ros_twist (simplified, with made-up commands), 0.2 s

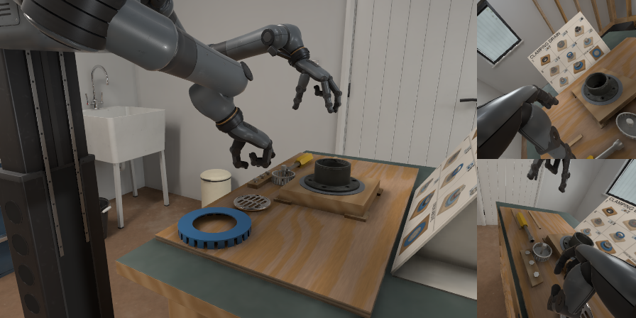R 390 185 76, -12 18 -98, 86 51 -2, 9, tips 17 29 107, 26 64 108, 6 44 75, -13 40 66. L 484 416 209, 1 -1 -100, -99 17 -1, 96, tips 17 10 123, 28 -100 125, 6 -104 125, -13 -40 66. Base. Camera 690 -535 319, -41 87 -27, 91 42 0

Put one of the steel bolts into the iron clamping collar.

right_twist: {linear: {x: -0.035, y: 0.148, z: -0.127}, angular: {x: 0.07, y: 0.03, z: 0.15}}
right_gripper: {position: 0.009}
right_thumb: {thumb_x: 0.000, thumb_y: 0.000, thumb_z: 0.000}
right_index: {index_x: 0.000, index_y: 0.000, index_z: 0.000}
right_middle: {middle_x: 0.000, middle_y: 0.000, middle_z: 0.000}
right_ring: {ring_x: 0.000, ring_y: 0.000, ring_z: 0.000}
left_twist: {linear: {x: 0.000, y: 0.000, z: 0.000}, angular: {x: 0.00, y: 0.00, z: 0.00}}
left_gripper: {position: 0.096}
left_thumb: {thumb_x: 0.000, thumb_y: 0.000, thumb_z: 0.000}
left_index: {index_x: 0.000, index_y: 0.000, index_z: 0.000}
left_middle: {middle_x: 0.000, middle_y: 0.000, middle_z: 0.000}
left_ring: {ring_x: 0.000, ring_y: 0.000, ring_z: 0.000}
cmd_vel: {linear: {x: 0.000, y: 0.000}, angular: {z: 0.00}}
